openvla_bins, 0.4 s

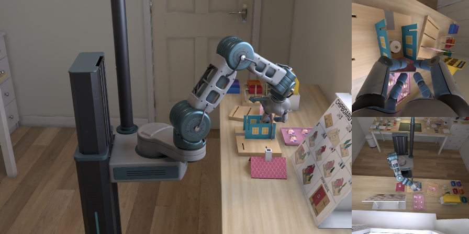R 401 -10 1770, 5 42 91, 74 -63 25, 30, tips 0 -25 157, 25 0 158, 0 24 158, -25 0 157. Base. Camera 856, -2 -91 -42

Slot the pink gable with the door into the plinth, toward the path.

127 90 134 128 135 131 48 128 128 128 128 128 128 128 128 128 128 128 128 128 128 128
